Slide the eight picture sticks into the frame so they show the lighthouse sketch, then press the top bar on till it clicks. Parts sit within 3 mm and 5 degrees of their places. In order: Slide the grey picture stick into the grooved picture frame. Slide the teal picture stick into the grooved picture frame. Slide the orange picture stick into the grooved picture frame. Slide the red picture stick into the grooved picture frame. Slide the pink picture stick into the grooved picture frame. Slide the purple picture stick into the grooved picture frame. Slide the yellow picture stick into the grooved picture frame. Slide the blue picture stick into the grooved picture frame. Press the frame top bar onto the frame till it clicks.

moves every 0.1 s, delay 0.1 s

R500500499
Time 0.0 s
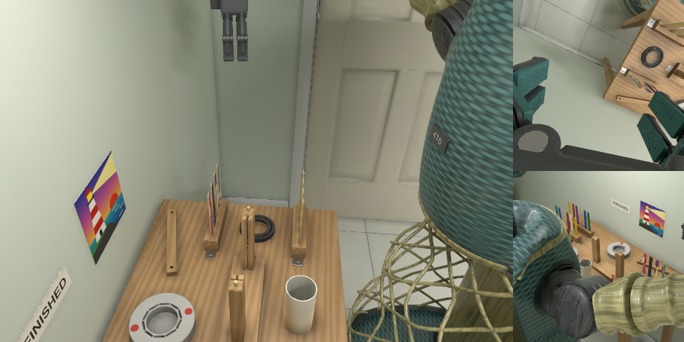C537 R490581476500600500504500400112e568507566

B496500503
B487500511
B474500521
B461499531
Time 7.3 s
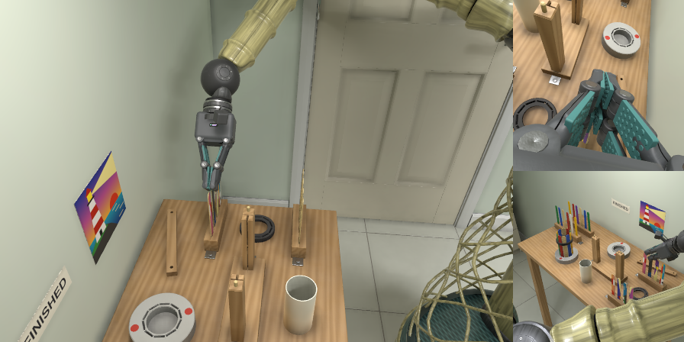C537 R478632420492570429401501511000e554534538

R501467500e508485504
R501460499e510481504
R500453500e511479504
R500449500e512478504
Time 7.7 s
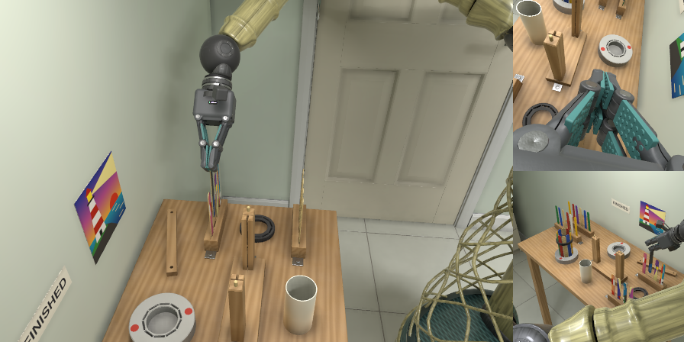C537 R478617420492570429401500511000e557527540

R500447500e512478503
R501449497502500499500e511476499
R503460489508500499500e504464482
R504473479513500499500
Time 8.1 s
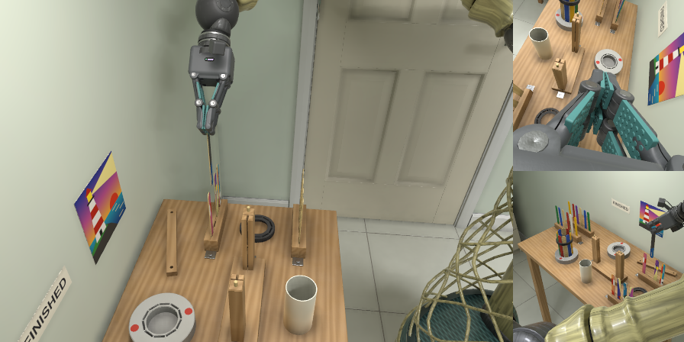C537 R478595420493572431401501511000e562517541

R505487472517500498500
R507499470519500498500
R507504471519500498500e492457436
R506506473518500498500e493464435
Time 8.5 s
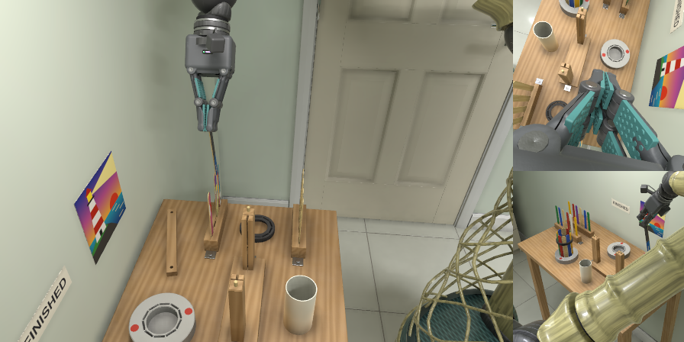C537 R480590408495587451401501511000e560496521

R506508474518500499500e494469433
R507510474519500499500e495473431
R507511474519500498500
R507512475518500498500
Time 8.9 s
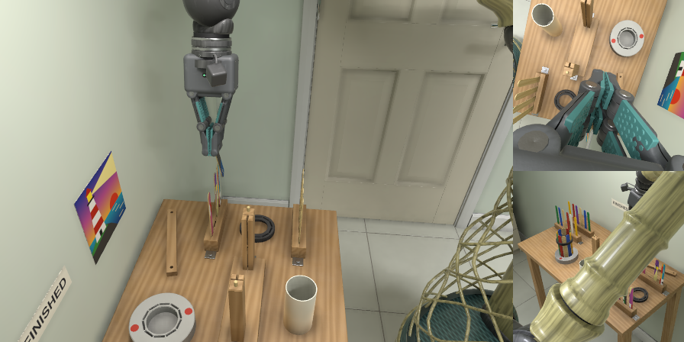C537 R483594397498597476401501511000e557482492

R507514477518500499500
R507515478518500499500
R507515479519500498500e499503434
R507516480519500498500e498509437
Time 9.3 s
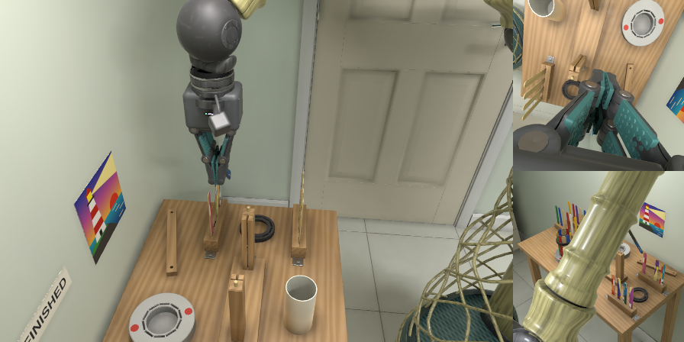C537 R485600387501600504401501512000e556478461

R507518482518500498500
R507519483518500498500
R508520485518499499500
R508520486518499499500
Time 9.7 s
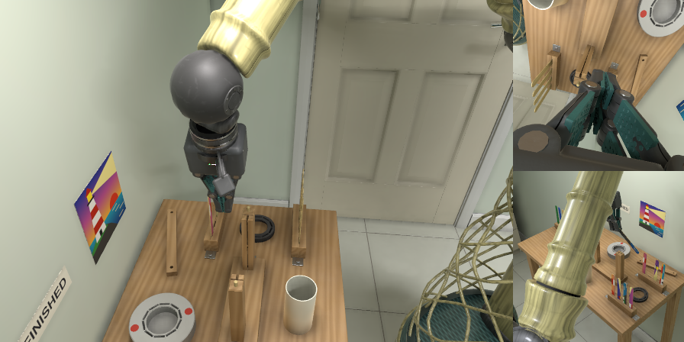C537 R488608380505595531401501512000e555483434

R508521488518500498500e500527448
R508521489519500498500e500531451
R508522491519500498500e501533453
R508522492518500499500e502533457
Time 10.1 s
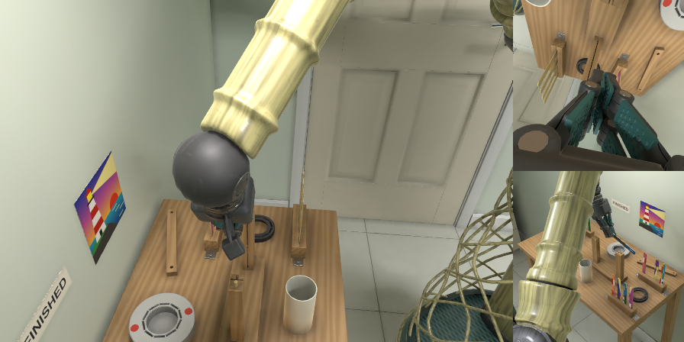C537 R491617375508583556401501511000e556494412

R506521495513500499500
R504519498508499500500
R502511500
R501503500501500500500
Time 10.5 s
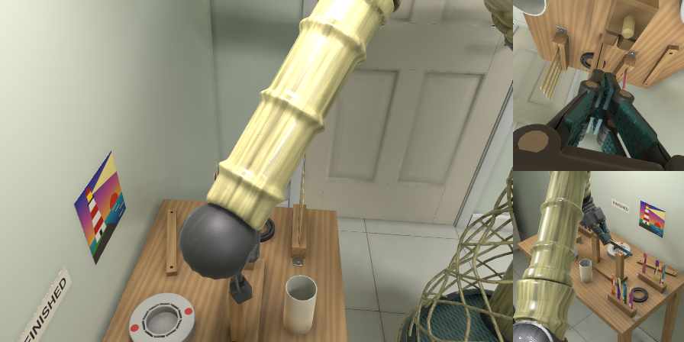C537 R494626373508571570401501511000e556506397

hold
hold
hold
hold
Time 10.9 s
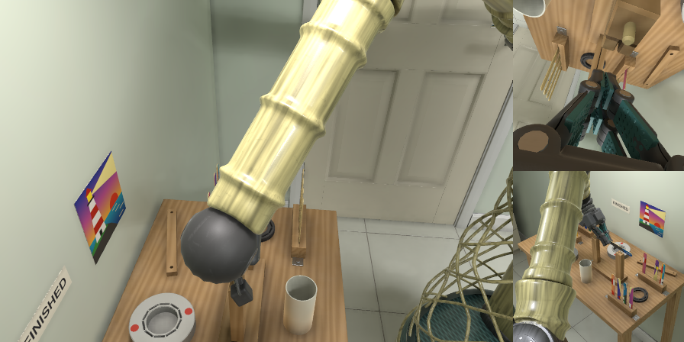C537 R494626373508571570401501511000e556507396

hold
R500500501
hold
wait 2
R500503500
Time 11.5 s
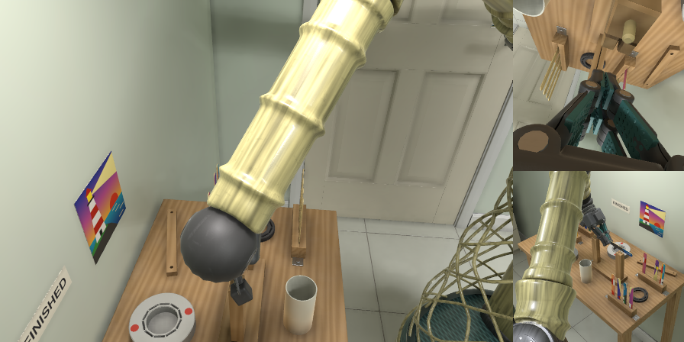C537 R494626373508571570401501511000e556507397

R499506500
R499508500
R500506500
R500503500
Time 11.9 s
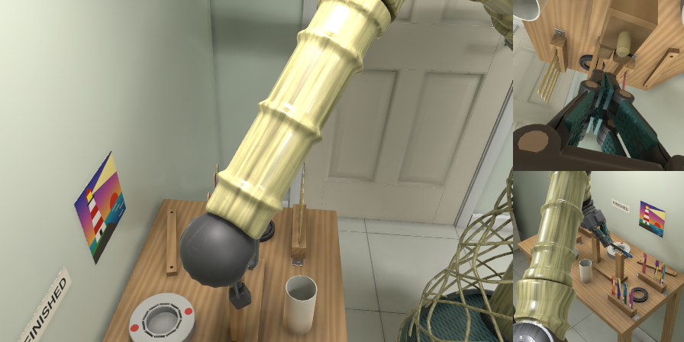C537 R493629373509571570401501511000e555509396

R500501500500500500538
hold
hold
hold
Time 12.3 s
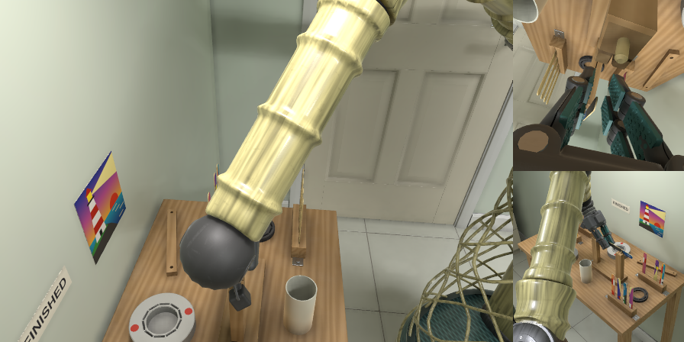C537 R493629373509571570401501511034e555509396

hold
hold
R501499501499500501500
R501498504494500501500
R501496507488500501500e495478528
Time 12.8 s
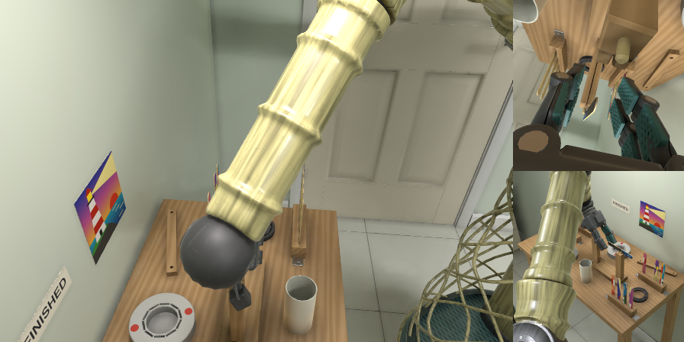C537 R493629373508572569401500511044e555509396

R500495511484500502500e495471539
R501495513482500502500e495470545
R502494512481500502500
R501494512481500502500
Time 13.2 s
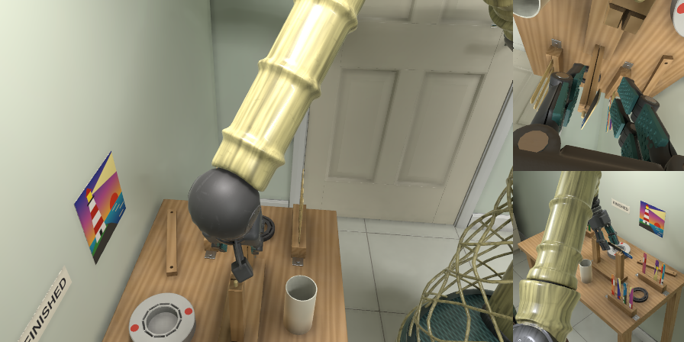C537 R494628377506585552401500511044e553498411

R501494513481500501500
R501495513481500501500
R501495514481501502500
R502495514481500502500e495490560
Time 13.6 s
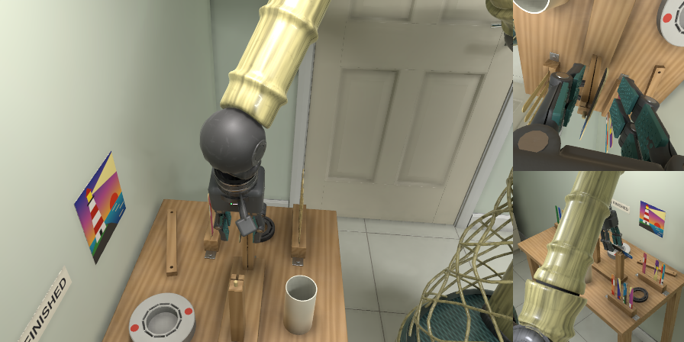C537 R494626383503596526401500511044e552487432

R502496513483500501500
R501497511487500501500
R500498505492500500500
hold
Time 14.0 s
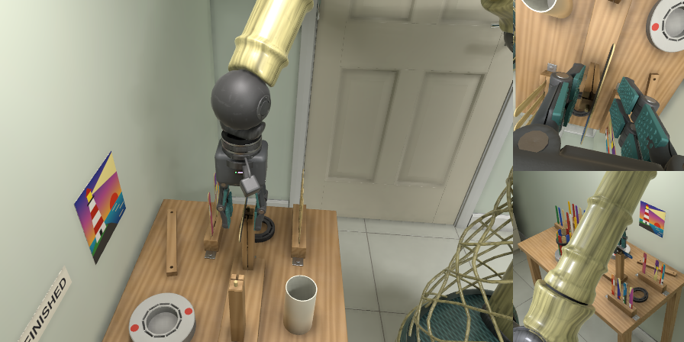C537 R495624388500600502401500511044e551484455

R500500499500500500500
hold
R500500502500500500488
R501499508
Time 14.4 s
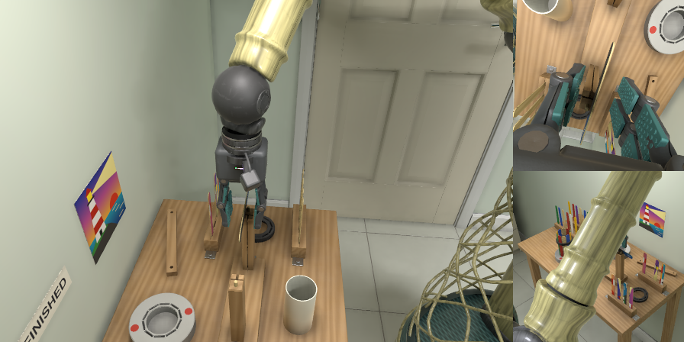C537 R495624389500600499401500511044e551484457

R502499514
R502499517501501500500
R502499516e502497511
R501499509
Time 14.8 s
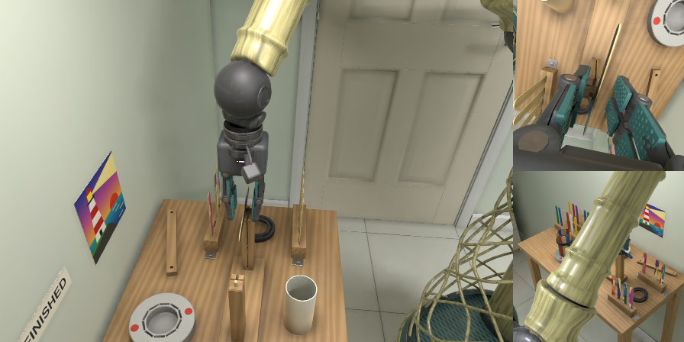C537 R496624394500600499401500512032e552483460

hold
hold
R500500499500500500468
hold
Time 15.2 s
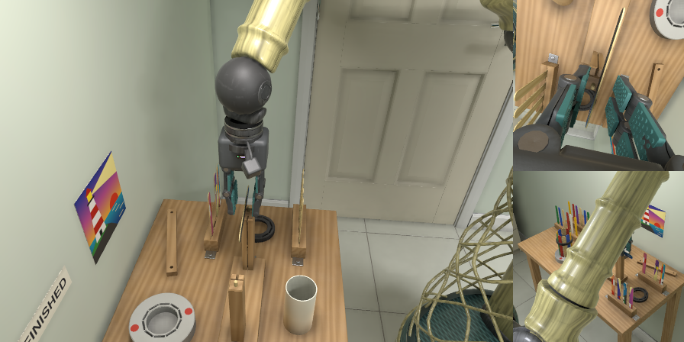C537 R496624396500600500401500512032e552482463

hold
hold
hold
hold
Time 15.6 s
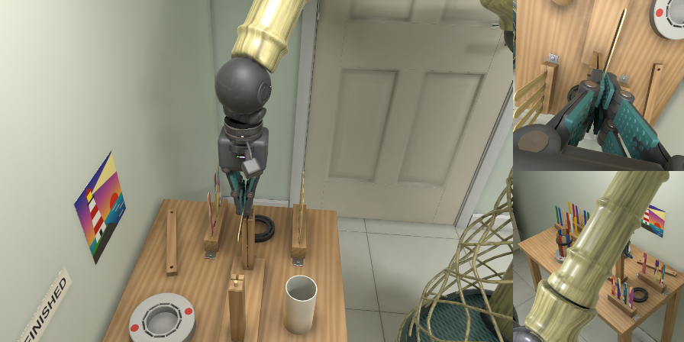C537 R496624396500600500401500512001e552483463

R501495497
R500487490
R500486476
R500493459e498504472
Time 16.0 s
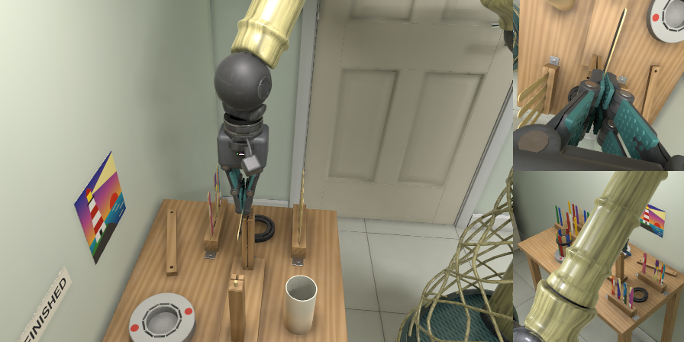C537 R496620393500600499401500512001e553481462

R500502456e494509469
R499510470
R500510486
R501505496
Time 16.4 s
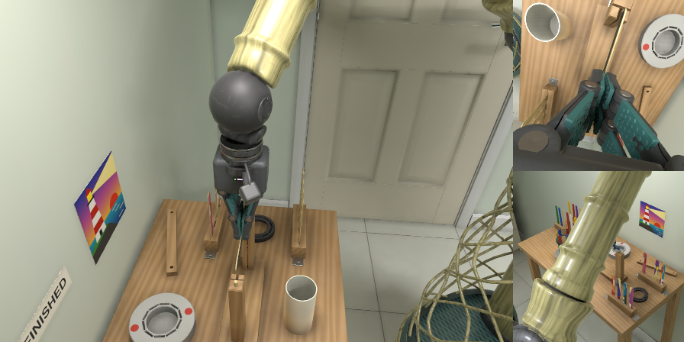C537 R495622378501600500401501512001e551484450

hold
hold
hold
R500503500
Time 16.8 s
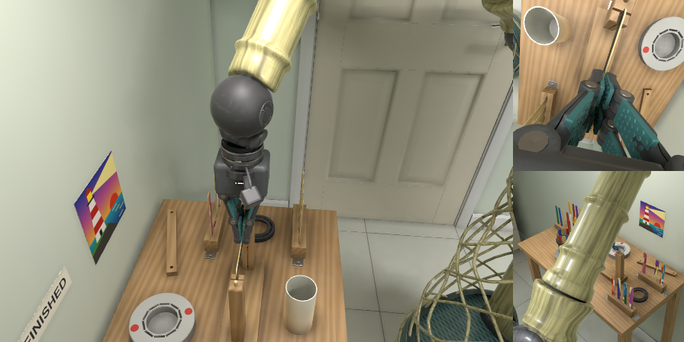C537 R495623377500600500401500512001e551485449

R501508499500499500500
R501514499
R500520499
R500530499e489517492
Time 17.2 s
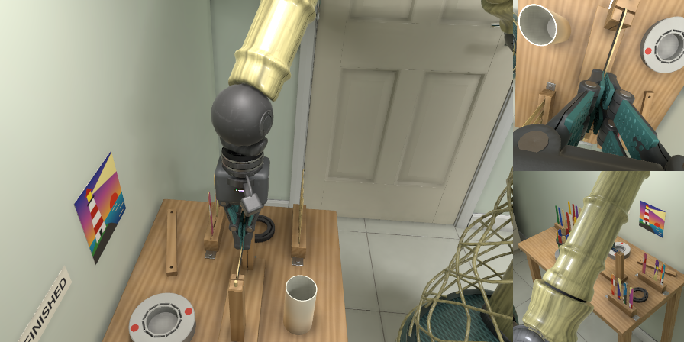C537 R495627377500600500401500511002e550487447

R500540499e487523487
R500544499e487524485
R501541499e487525485
R500540499e488525486
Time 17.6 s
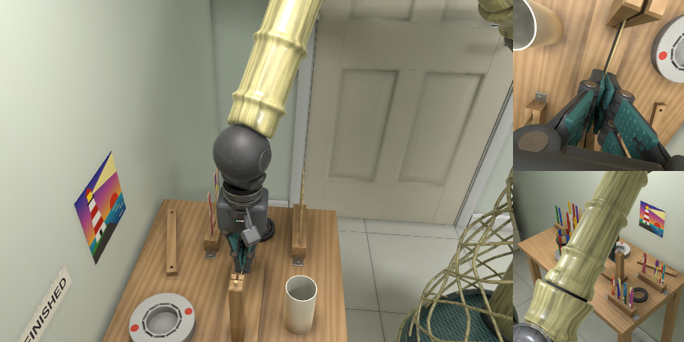C537 R495644377501600500401501511002e545495443

R500539499e489525486
R500531499e492519490
R501519499
R501508500
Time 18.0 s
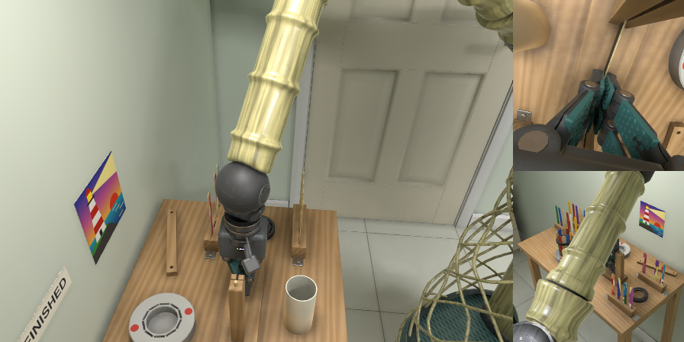C537 R495658377501600500401501511002e540506438

hold
hold
R500503500
R500500500500500500510
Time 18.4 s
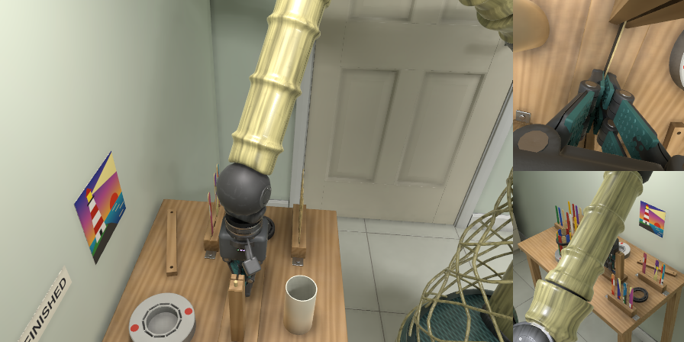C537 R496658377500600500401500511001e540506436

R500500500499500500507
hold
hold
R501499500500500500500
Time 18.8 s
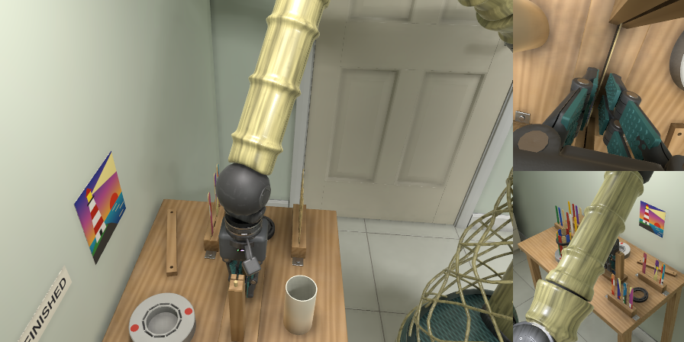C537 R496659377500600500401500511013e540506437

hold
hold
R500499500
hold
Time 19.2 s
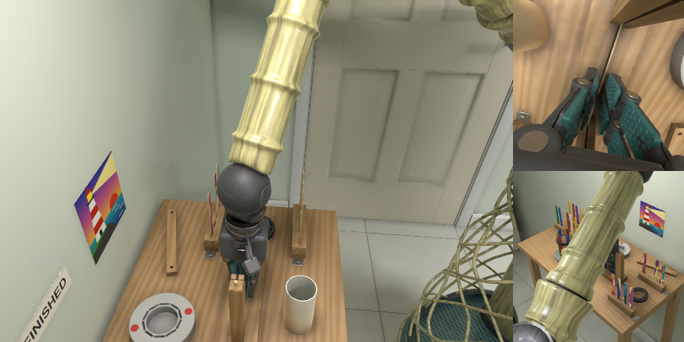C537 R496659377500600500401500511013e540506437

R500500500500500500509
R500500500
hold
hold
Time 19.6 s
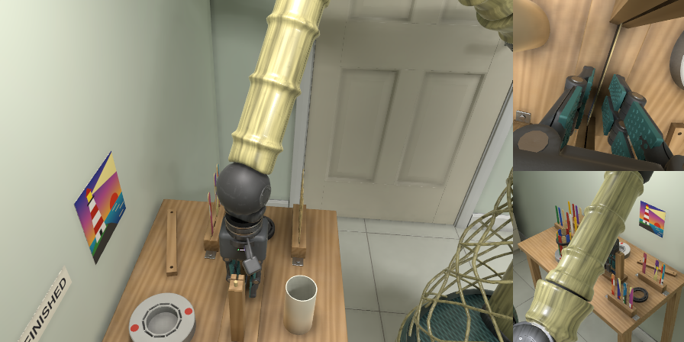C537 R496658377500600500401500511022e540506437

R500498500
R500488500
R500476500e506485508
R501463500e509478514
R501453500e513473516
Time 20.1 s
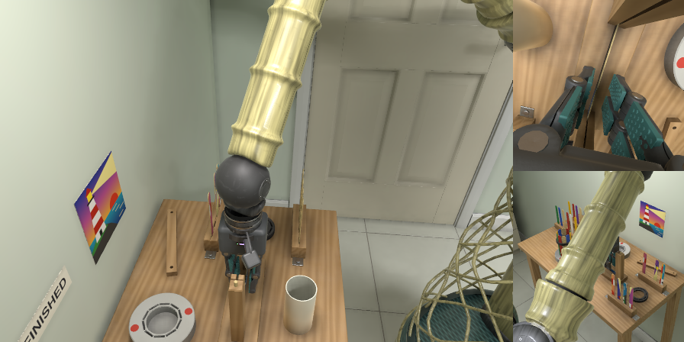C537 R495653377500600500401500511022e541502439

R500448500e515471517
R500448501e515472517
R502449503502500499500e517472516
R505453507504500499500e518474511
